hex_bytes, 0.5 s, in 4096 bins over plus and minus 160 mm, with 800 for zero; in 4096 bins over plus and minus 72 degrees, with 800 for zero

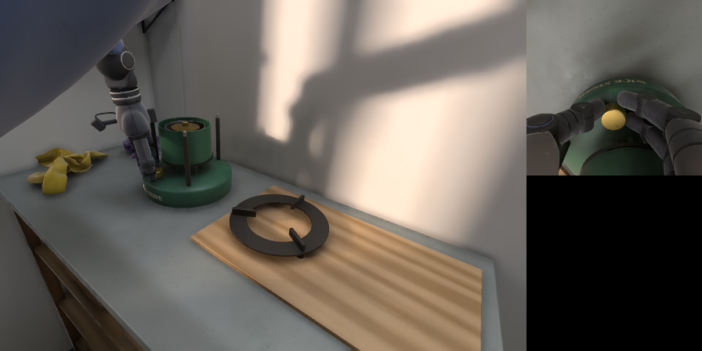R -277 317 622, 12 99 6, -44 0 90, 19, tips 0 -23 177, 15 13 176, -15 25 179. Camera 1239, 3 45 89, 100 -6 0

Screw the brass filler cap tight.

7D97998007667FE3B8CF38007B180A8008548178008157FD
